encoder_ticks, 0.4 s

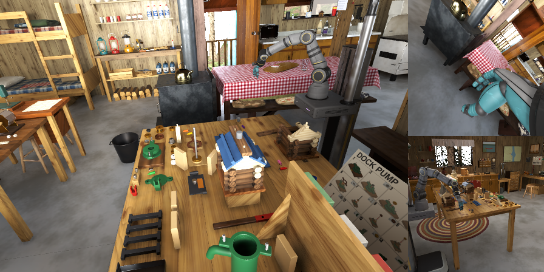R joints 49 21 10 98 -46 45 77, 389 -371 1026, -1 0 -100, 3 -100 0, 46, tips 12 10 104, 18 68 105, 4 68 105. Torso joints 581. Base. Camera 997 1444 1545, -7 -87 -49, -99 11 -6
2603,2286,2165,3168,1521,2555,2928,46,12,10,104,18,68,105,4,68,105,581,0,0,2048

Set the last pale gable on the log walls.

2590,2360,2145,3207,1409,2483,3074,46,13,10,104,18,68,105,4,68,105,582,0,0,2048
